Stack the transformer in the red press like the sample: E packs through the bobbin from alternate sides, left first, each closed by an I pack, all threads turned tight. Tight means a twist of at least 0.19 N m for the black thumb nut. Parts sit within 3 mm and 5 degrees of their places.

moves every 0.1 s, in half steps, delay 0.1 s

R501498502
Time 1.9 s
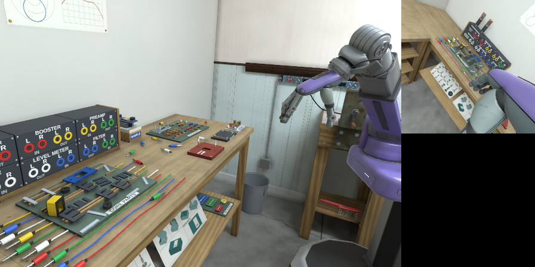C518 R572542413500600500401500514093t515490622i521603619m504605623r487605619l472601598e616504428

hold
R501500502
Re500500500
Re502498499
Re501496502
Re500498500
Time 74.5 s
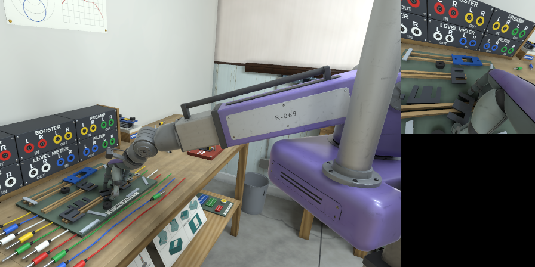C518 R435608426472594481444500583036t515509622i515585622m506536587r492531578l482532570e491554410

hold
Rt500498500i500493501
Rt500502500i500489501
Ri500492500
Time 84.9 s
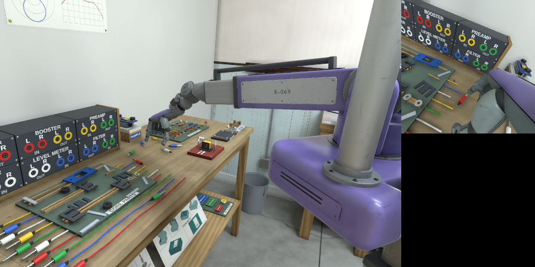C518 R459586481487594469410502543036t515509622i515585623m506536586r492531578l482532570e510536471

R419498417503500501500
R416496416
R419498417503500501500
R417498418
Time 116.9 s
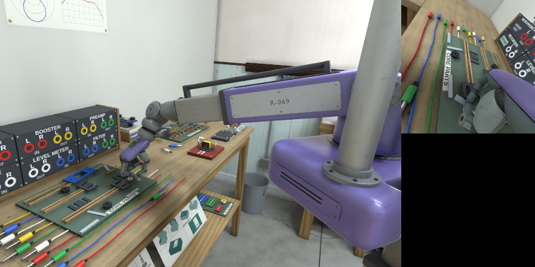C518 R449606443512599499419509442000t518538604i520555603m507532573r492529566l483531559e486548451

R441506438487470488500
R462512459491480493500
R479520478494488496500
R493520492
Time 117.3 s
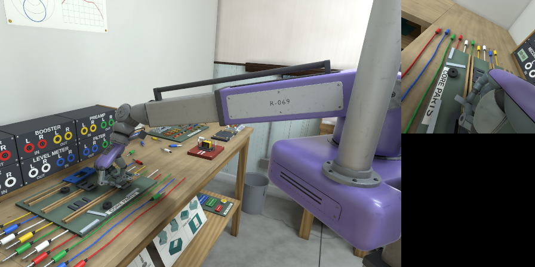C518 R437608430521598494433510426000t518538604i520555603m507532573r492529566l483531559e465551447

R499516498t500502498i500499499
R504508499t501500500i500500499r500500501
Rt500499500i500501500r500500501
Rr500500499
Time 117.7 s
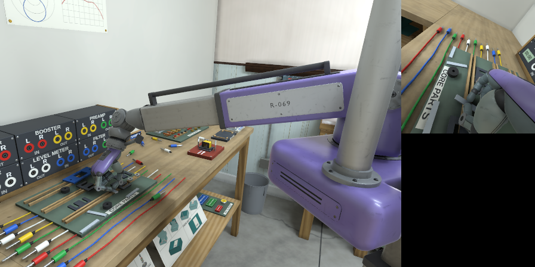C518 R436611429522597493435510424000t518538604i520556603m507532573r492529567l483531559e463554447

Rt500498500i500502501m500500502r500500501l500500501
Rt500495500i499506502m500502507r499500503l500499504
Rt500494501i499507502m500502509r499501505l499501508
Rt500496500i499506501m500503509r499502505
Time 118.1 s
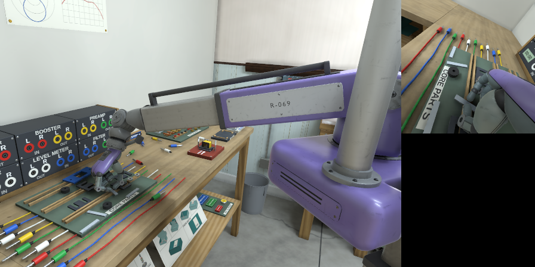C518 R436612429522597493435509425000t518535604i519558603m507533575r492529569l483530560e463554447

Rt500499500m500502507r499502505l500501504
Ri499501500m500501503r500501503l500501502
Rm500501502r500501502l500501502
Rm500501502r500500502l500501502
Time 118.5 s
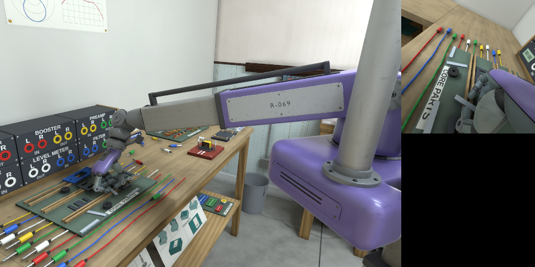C518 R436611429522597493435509425003t518531604i518564605m507535585r491531576l482532567e463554447

Rl500501502
hold
Rr500500501l500500503
hold
Rl500500501
R500496500l500500501
R500484500
R502470499
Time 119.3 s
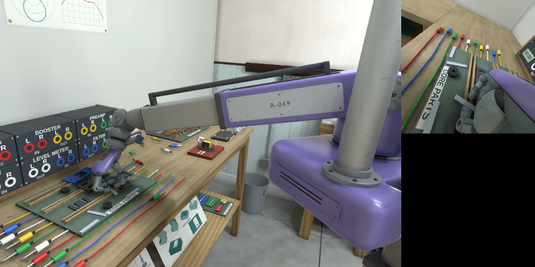C518 R436611429522597493435509425003t518531604i518564605m507536587r491531578l482532570e463554447

R502466499
R502470499
R502480499
hold
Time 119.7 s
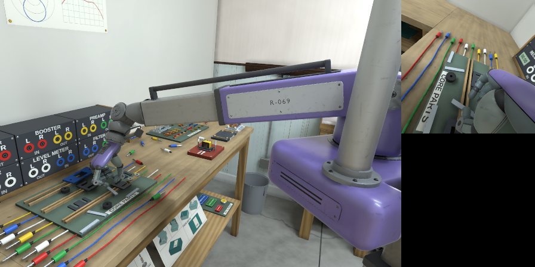C518 R436605429522597493435510425003t518531604i518564605m507536587r491531579l481532571e463549446

R503496501
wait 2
Rt500499501i500501502
Rt500493508i498510510
Rt501481514i497524515
Rt499469515i498531511
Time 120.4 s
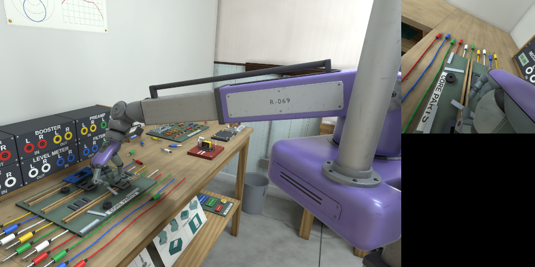C518 R436605429522597493435509425007t518529607i517567609m507536587r491531579l481532571e463548447

Rt499470510i500525504
Rt498478503
Rt498489500i500507498
hold
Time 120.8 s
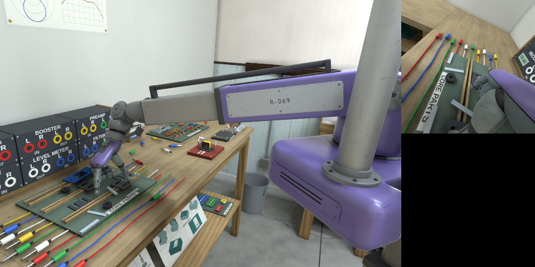C518 R436605429522597493435509425058t517495622i516600620m507536587r491531579l481532571e463548447

Rt499498500
R502496499501508502500t499504500i500498501
R503494501501524502500t500508500i500494502
R503494501499540503500t500511500i500491503
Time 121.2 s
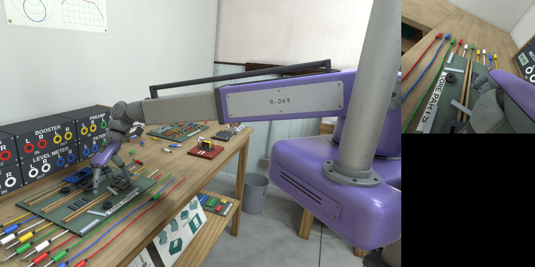C518 R436605429522597493434509426063t515491622i515603619m507536587r491531579l481532571e464548446

R503494503497554503500t500511500i500492502
R503496503499562504500t500511500i500493502
R503496503499564504500t500504500i500492502
R504498501500564506500t500502500i500493501
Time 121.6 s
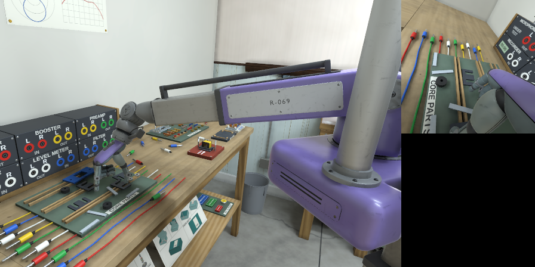C518 R436604429517598486413508451044t515505622i515593622m507536587r491531579l481532571e473548444

R504498501502564506500i500497501
R504498501502564506500t500501500i500498500
R504498499501564504500t500502500
R504498499501564504500t500501500
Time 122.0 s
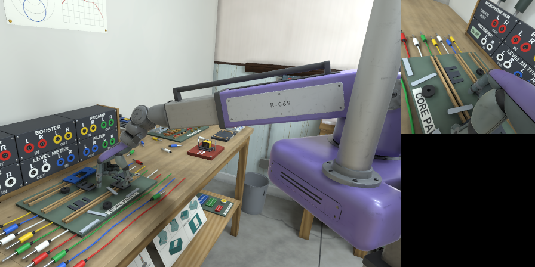C518 R436604430506598481400505493039t515507622i516586623m507536587r491531579l481532571e483548436

R502498499504564505500t499502500
R502498499504562505500
R504498499503562503500
R503498497503558503500
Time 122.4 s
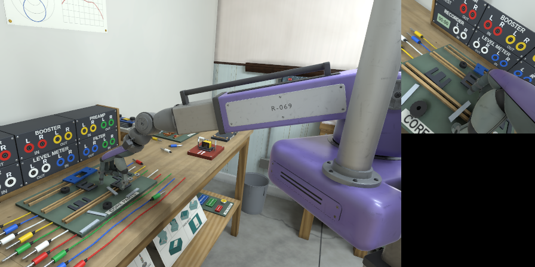C518 R436604430495598482407502536036t515509622i516585623m507536587r491531579l481532571e489548425

R501498497505546502500
R500498500504530501500
hold
hold
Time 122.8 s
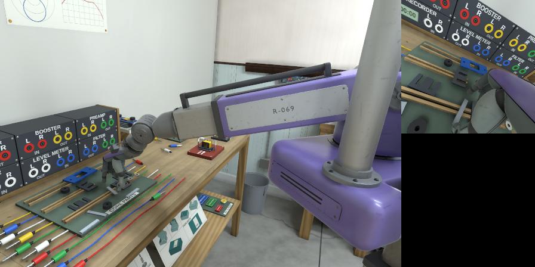C518 R436604429489598487423500564036t515510622i516585623m507536587r491531579l481532571e489548416

R502498499500500500500
hold
R502500499
R504512501500502500500
R504522501500506500500
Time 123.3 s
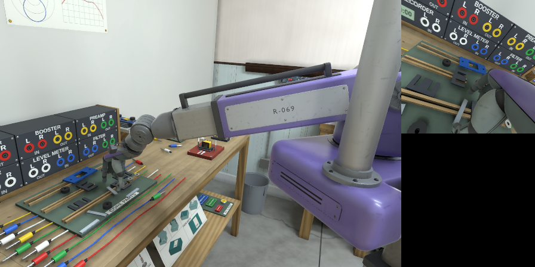C518 R435604429488598487424500565036t515510622i516585623m507536587r491531579l481532571e489548415

R504526499500506500500
R504522499500506500500
R504514499
hold
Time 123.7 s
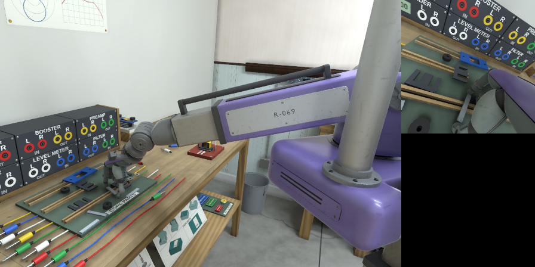C518 R436609429488598487427500568036t515510622i516585623m507536587r491531579l481532571e488552414

hold
Rt500499500i499494501
Rt500503500i499491501
hold
Rt500501500i500503500
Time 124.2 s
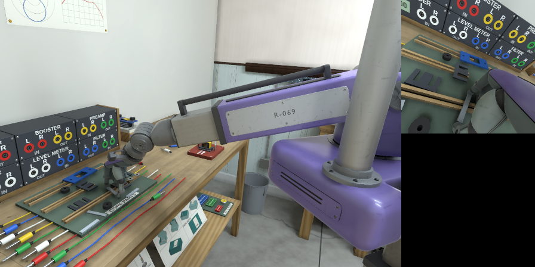C518 R436609429488598487427500568033t515510622i515581623m507536587r491531579l481532571e488552414

Rt501504500i501500500m500500499r500500498l501500499
Rt501509499i501494500m500498496r500499496l502499496
R501498502
R501486502t501510499i501491500m500498496r500499496l502499496
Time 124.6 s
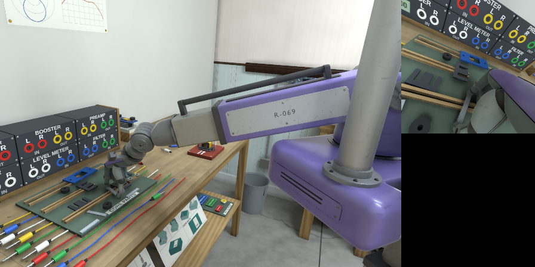C518 R436609429488598487427500568032t515511622i515580623m507536586r491531577l482532569e488552414

R501470502m500498496r500499496l502499496
R503460501i500491500m500498496r500499496l501499496
R503462501m500499496r500499496l501499496
R503476501t500509499m500499496r500499496l501500497
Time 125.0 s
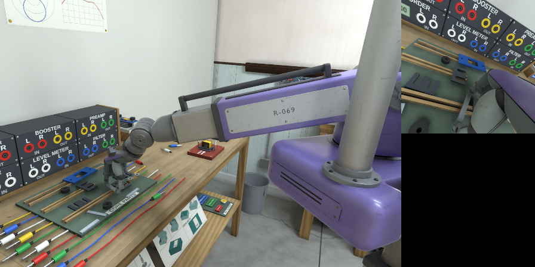C518 R436605429488598487427500568029t515513622i516580623m507533580r492530573l484530563e489549414

Rm500499496r500499496l501500497
Rm500499496r500499496
Rm500499496r500499496l500500498
hold
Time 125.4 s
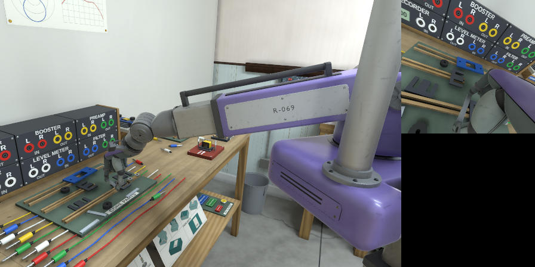C518 R436602429488598487427500568028t515513622i515580623m507532575r492528568l484530559e489547414

R502484499m500500497r500500496l500501499
R502460499
R509436512
R524422530500498500500m500501498r500501497
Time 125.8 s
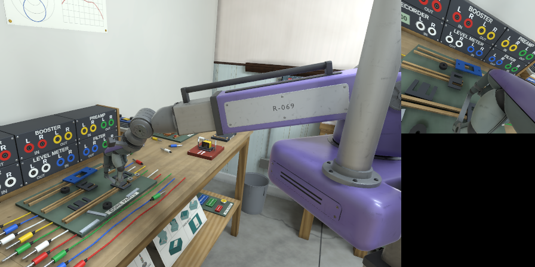C518 R436598429488598487427500568028t515513622i515580623m507532571r492528565l483531557e489544414

R541430555500496500500
R556456578500494500500
R566484593500492500500
R570496600500492500500
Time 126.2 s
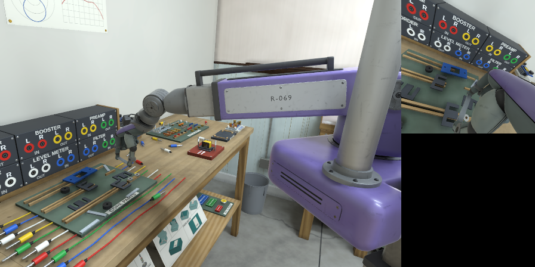C518 R445586441489598487425500566028t515513622i515580623m507532570r492529564l483531557e496534422

R572498599500492500500
R570498598502492499500
R569498596502492499500
R570500598502492499500
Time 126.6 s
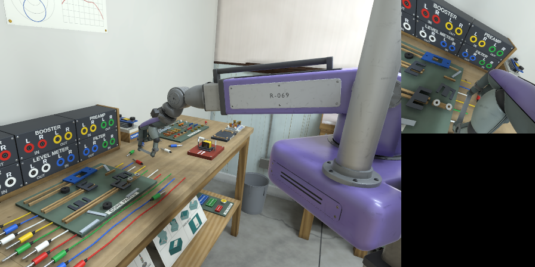C518 R459586460489598486421500562028t515513622i515580623m507532570r492529564l483531557e509533438

R572498597502492499500
R572498597502492499500
R571498595500492500500
R569500596500492500500
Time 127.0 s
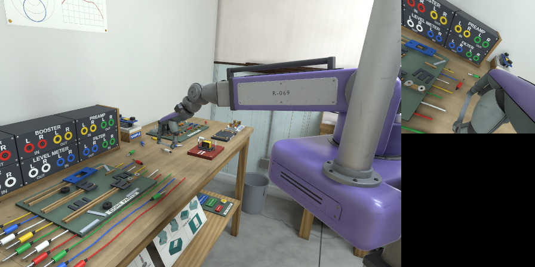C518 R473586479490599486418500557028t515513622i515580623m507532570r492529564l483531557e521533454

R570498598502492499500
R569498596502492499500
R571498595502492499500
R572498597502492499500
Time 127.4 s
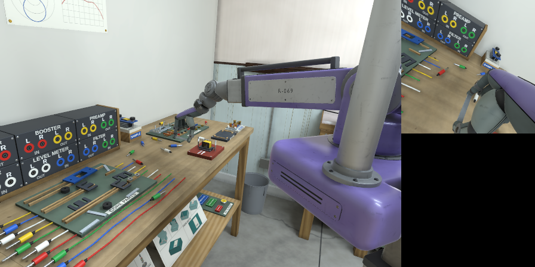C518 R487586498491599486415499552028t515513622i515580623m507532570r492529564l483531557e531533472

R572498597502494499500
R572498597499494498500
R569500596499492498500
R569502596502492499500
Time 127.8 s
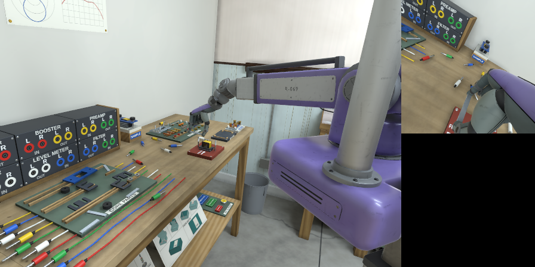C518 R501586517492599485412500548028t515513622i515580623m507532570r492529564l483531557e542534490

R564514587502494499500
R554532572500494500500
R536552546
R520566527502498499500
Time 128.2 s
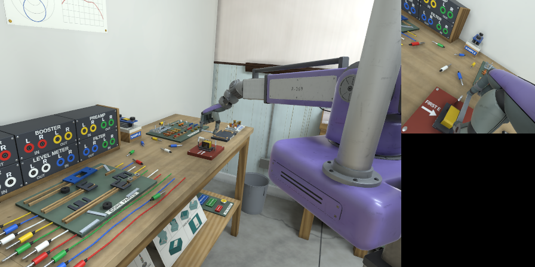C518 R513591533492599485410500543028t515513622i515580623m507532570r492529564l483531557e552537507

R507566508
R503558501
R502540499
R502518499
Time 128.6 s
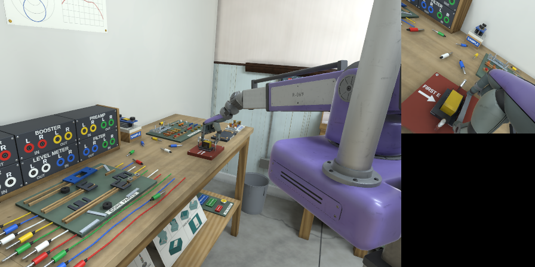C518 R515604535493599485410500543028t515513622i515580623m507532570r492529564l483531557e554548511

hold
Rt499509499i501491500
hold
hold
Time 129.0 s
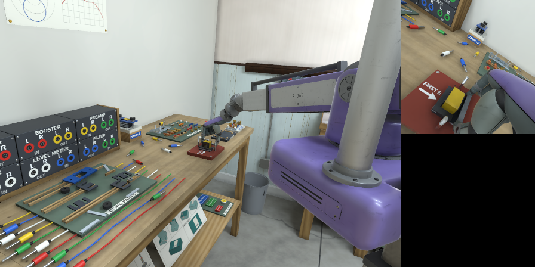C518 R515605535493599486410500543028t514513622i515580623m507532570r492529564l483531557e554550511

R501502496
R500506494498500501500
R499508492
R500508494
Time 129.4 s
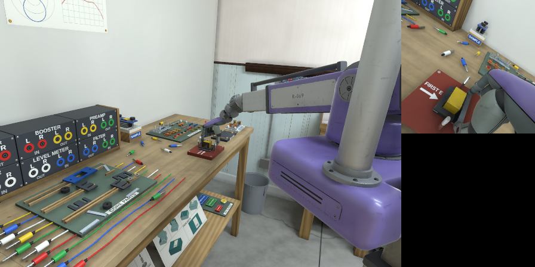C518 R515606534493599485410500543028t513513622i515580623m507532570r492529564l483531557e554550510

R500508494t501507499i501492500
R501506496t500503500i500497500r500500499l500500501
R501502497t500499500i500501500r500500499l499500500
Rr499500500l501500500
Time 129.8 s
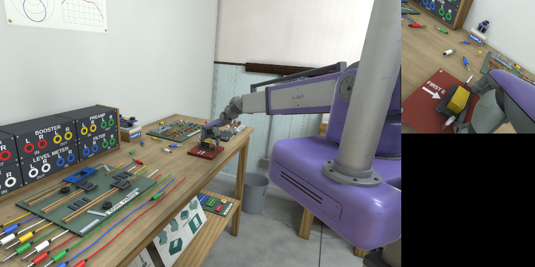C518 R514608533493599485410500543029t514512622i515581623m507532570r492529564l483531557e553552510

Rt500499500i500501500r499500500l501500500
Rt500499500r500500501
Rt500497500i500502500r501500500
hold
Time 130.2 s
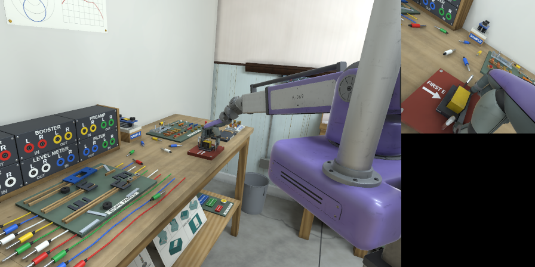C518 R514608533493599485410500543031t513511622i515582623m507532570r492529565l483531556e553552510

Ri500501500r500500499
Rt500498500i500499500
Rt500499500i500499500
hold
hold
hold
hold
hold
R501500497
Rt500501500
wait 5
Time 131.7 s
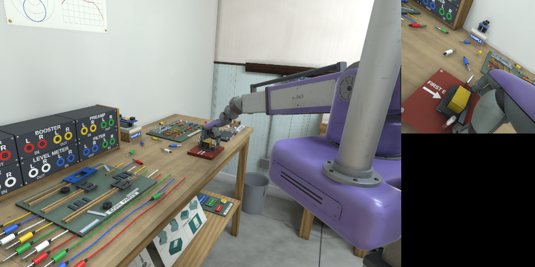C518 R514608533493599485410500543034t513509622i515583623m507532570r493529564l483531556e553552509

hold
R503486503
R504470505
R505452507t501499500i500501500m500500505r499500503l500500503
R501440504t501500500m500501511l500500508
R488428485500510500500t501501500i500502500m500502511r499501509l500500506
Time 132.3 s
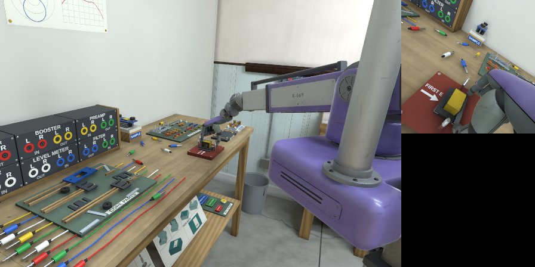C518 R515603534493599485410500543034t514509622i515583623m507532571r492529565l483531557e554548510

R471426466502520499500m499503509l500501509
R446444441504534499500m499503507r500501504
R430470425504546499500m500501503r500501503l500501505
R421488416504552499500m500501503r500501503l500502504
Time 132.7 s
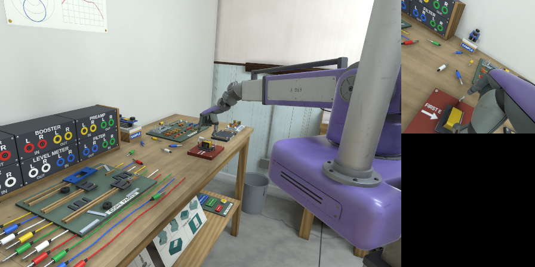C518 R509590529492599487416500554035t514509622i515585623m506535584r492530574l482531566e549537501

R421496416503552497500l500501502
R421498416503552497500l500501502
R420498414503552497500
R421498416503552497500
